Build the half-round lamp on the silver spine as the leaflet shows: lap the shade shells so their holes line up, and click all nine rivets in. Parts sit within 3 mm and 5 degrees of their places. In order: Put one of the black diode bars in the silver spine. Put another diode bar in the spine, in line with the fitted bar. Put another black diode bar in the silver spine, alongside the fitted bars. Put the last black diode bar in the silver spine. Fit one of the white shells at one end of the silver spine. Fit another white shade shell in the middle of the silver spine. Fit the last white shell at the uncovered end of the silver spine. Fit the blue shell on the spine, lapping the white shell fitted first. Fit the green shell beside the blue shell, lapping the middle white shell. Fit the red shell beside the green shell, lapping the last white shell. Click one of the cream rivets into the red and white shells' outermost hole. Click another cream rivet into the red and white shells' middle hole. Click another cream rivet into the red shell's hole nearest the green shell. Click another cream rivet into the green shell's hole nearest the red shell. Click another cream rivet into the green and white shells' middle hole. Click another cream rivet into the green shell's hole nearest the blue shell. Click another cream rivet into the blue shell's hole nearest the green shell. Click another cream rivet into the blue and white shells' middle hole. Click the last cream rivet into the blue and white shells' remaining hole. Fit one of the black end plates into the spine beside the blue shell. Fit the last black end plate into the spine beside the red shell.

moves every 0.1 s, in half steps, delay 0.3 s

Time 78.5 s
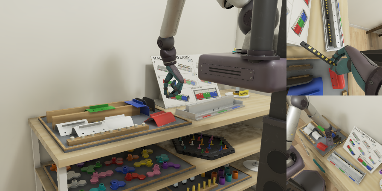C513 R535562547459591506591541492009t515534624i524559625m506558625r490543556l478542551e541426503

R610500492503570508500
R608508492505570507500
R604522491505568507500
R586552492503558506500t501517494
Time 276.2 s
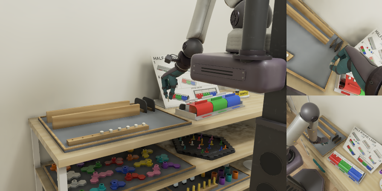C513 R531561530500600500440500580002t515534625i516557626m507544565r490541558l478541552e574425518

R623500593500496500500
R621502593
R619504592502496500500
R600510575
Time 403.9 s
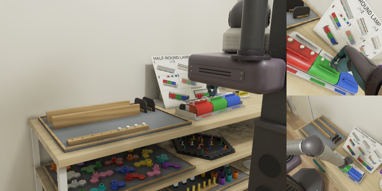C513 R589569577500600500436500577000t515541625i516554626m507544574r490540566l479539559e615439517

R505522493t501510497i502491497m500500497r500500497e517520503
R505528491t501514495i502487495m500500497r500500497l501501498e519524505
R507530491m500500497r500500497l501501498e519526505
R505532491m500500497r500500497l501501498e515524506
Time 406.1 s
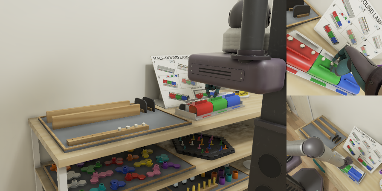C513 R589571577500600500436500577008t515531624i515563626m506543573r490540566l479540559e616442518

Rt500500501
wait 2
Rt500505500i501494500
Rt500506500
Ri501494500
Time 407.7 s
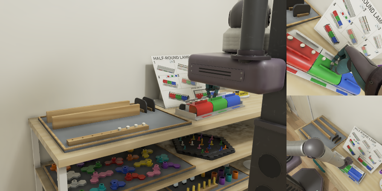C513 R589572577500600500436500577002t515534625i516559626m506544569r490541562l479540556e616442518

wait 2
Rt500503499i500497499
Rt500501500i500500501
R500498498t500498500i500502500
Rt500496500i500504500
Rt500494500i499506499m500500502r500500501l500500501
Rr500500502l500500502
Rt500498500m500500502r500499503
Ri500501500m500500502r500499503l500500502
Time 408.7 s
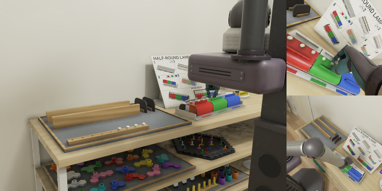C513 R589571577500600500436500577006t515532625i516561626m506544568r490541561l479540555e616442518

Rm500500502r500500502l500500502
Rt500499500m500500502r500500502
R502496498m500500502
Rl500500501
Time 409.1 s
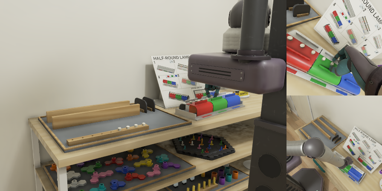C513 R589571577500600500436500577010t515529625i515565626m506544572r490540565l478540558e616442518

R499482496m500500502
R497462494
R478456479e490460477
R445466452500502500500e521472468
R424482434e541486467
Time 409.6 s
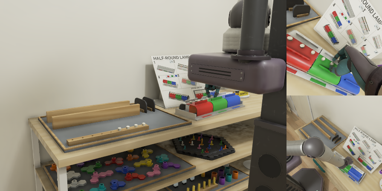C513 R589570577500600500436500577011t515529625i515565626m506544574r490540566l478539559e615441518

R419490426e509484482
R423496430498500500500
R424498432498502500500
R412500423
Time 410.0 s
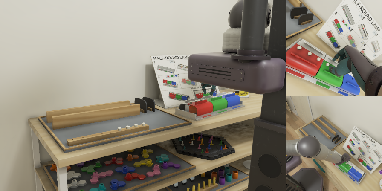C513 R581565570500600501437499578011t515529625i515565626m506544575r490540566l478540559e617436513

R400500413500504500500
R393498406
R391498403502506498500
R390498401
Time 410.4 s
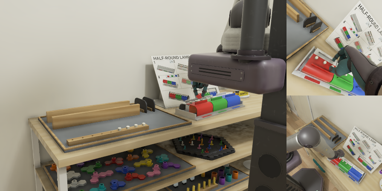C513 R565565557499600500438500578011t515529625i515565626m506544575r490540566l478540559e601430516

R390498401500506498500
R390498401
R390498401500504500500
R390500399500504500500
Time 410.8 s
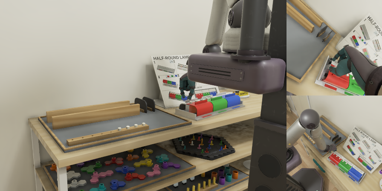C513 R547565541500600500440500580011t515529625i515565626m506544575r490540566l478540559e576426516

R388500399500504500500
R388500399500504500500
R388500399500504500500
R388498397500504500500
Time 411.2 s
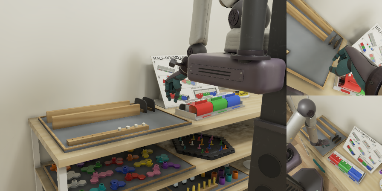C513 R531565528500600500441500581011t515529625i515565626m506544575r490540566l478540559e560426513

R388498399500504500500
R386498397500504500500
R388500399500504500500e414506409
R388500397500504500500e424508409
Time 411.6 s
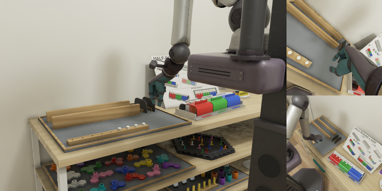C513 R512565512500600500443500582011t515529625i515565626m506544575r490540566l478540559e539426503

R390504401
R398520408500504500500
R414540419
R440560443
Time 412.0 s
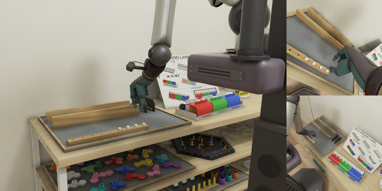C513 R491565494500600500445500583011t515529625i515565626m506544575r490540566l478540559e522428485

R466564467
R488548486
R497526494
hold
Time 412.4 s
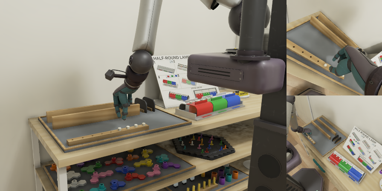C513 R480572484500600500446500584011t515529625i515565626m506544575r490540566l478540559e513433479

hold
hold
hold
hold
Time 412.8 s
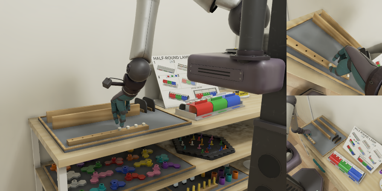C513 R478577483500600500446500584011t515529625i515565626m506544575r490540566l478540559e509440479

hold
R504498501
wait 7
R504508499
R504518499
R502526500
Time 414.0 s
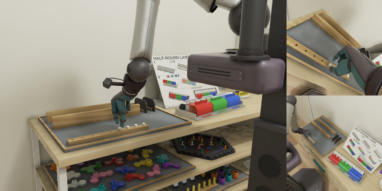C513 R479576483500600500446500584011t515529625i515565626m506544575r490540566l478540559e509440479

R502526498
R502518498
hold
hold
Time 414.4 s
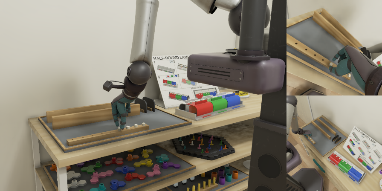C513 R479580483500600500446500584011t515529625i515565626m506544575r490540566l478540559e507443479

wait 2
Rt500506500i500494500
hold
Rt500506500i500494500
Rt500505500i501494500
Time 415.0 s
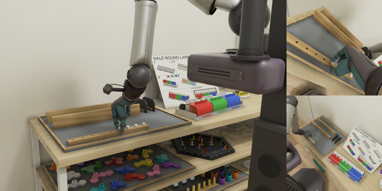C513 R479581483500600500446500584011t515529625i515565626m506544575r490540566l478540559e506444480

Rt500503500
R502500500t500504498i501494498m500500499
Rt501508497i502492497m500500497r500500497l501500498
Ri501493497
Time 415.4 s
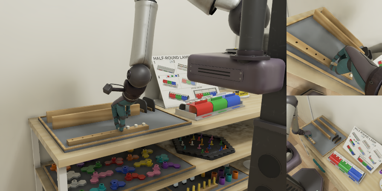C513 R479581483500600500446500584003t515534625i516559627m506544575r490540566l478540559e506444480

Rt501509498i501491497m500500497r500500497l501500497
Rm500500497r500500497
Rm500500497r500500497l500500498
hold
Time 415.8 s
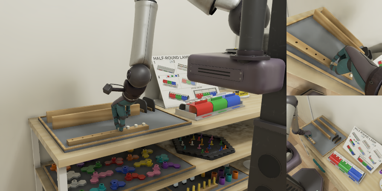C513 R479581483500600500446500584002t515535624i516559626m506544572r490540563l479540557e506444480

Rm500500497r500500497l500500498
hold
Rm500500497r500501498l500501498
R504486499
R504462499
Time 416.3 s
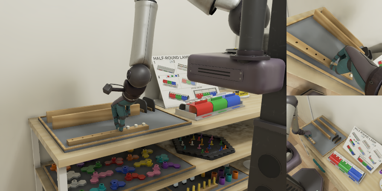C513 R479581483500600500446500584001t515535625i516559626m507544568r490540560l479540554e506444480

R507430503m500500498r499501499l500501499
R512402508
R533396527
R559414551500498500500
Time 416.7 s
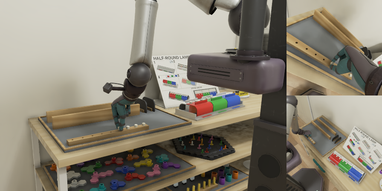C513 R479578483500600500446500584001t515535625i516559626m507544566r490541558l478541553e509440479

R587442571
R603470584
R610486591498498500500
R613496593498496500500e575490587
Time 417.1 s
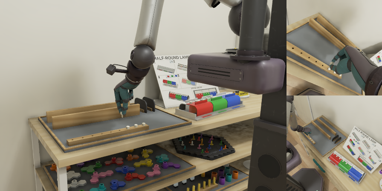C513 R483564487500600501446499584001t515535625i516558626m507544564r490541557l478541552e518428478

R615498592e582496592
R615500592500496500500e590498589
R615498592
R613500593500496500500
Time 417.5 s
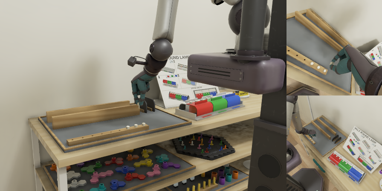C513 R501561503500600500444500583001t515535625i516558626m507544564r490541557l478541552e533423493

R615498592
R615500592500496500500
R615498592
R615500594500496500500
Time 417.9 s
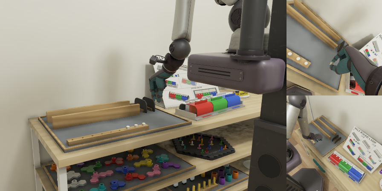C513 R517561516500600500443500582001t515535625i516558626m507544564r490541557l478541552e544422502

R615498594
R613500595500496500500
R613498593
R615498592502496500500
